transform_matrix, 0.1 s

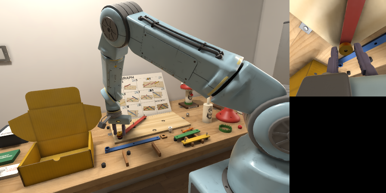R 322 -484 46, 0 0 -100, -87 49 -1, 33. Base. Camera 377 144 403, -30 -91 -29, -94 33 -5
matrix: -0.494 -0.869 0.004 0.322 -0.869 0.494 -0.004 -0.484 0.001 -0.005 -1.000 0.046; gripper: 0.033
base: 0.000 0.000 0.000

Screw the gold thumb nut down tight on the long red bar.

matrix: -0.002 -1.000 0.005 0.324 -1.000 0.002 -0.001 -0.478 0.001 -0.005 -1.000 0.046; gripper: 0.040
